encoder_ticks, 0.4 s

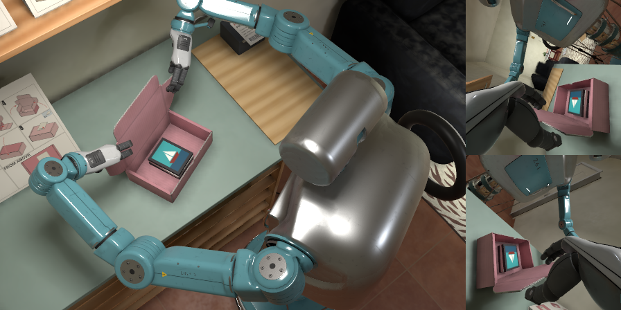R joints 85 28 -65 51 124 -89 -110, 578 -139 1045, 22 41 -88, -59 78 22, 63, tips 15 8 125, 21 86 125, 4 86 125. L joints 75 24 -40 53 104 -98 -105, 575 144 1046, 23 -41 -88, 58 79 -22, 64, tips 15 -7 124, 21 -86 126, 4 -86 125. Torso joints 320. Base. Camera 66 464 2191, 19 -38 -90, -87 -50 3
3012,2365,1309,2624,3456,1034,793,63,15,8,125,21,86,125,4,86,125,2906,2319,1592,2655,3232,935,856,64,15,-7,124,21,-86,126,4,-86,125,320,0,0,2048

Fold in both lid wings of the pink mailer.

2949,2444,1277,2814,3435,1262,911,64,16,7,125,21,87,125,4,86,125,2795,2368,1601,2840,3185,1116,983,65,15,-7,124,21,-86,126,4,-87,126,320,0,0,2048
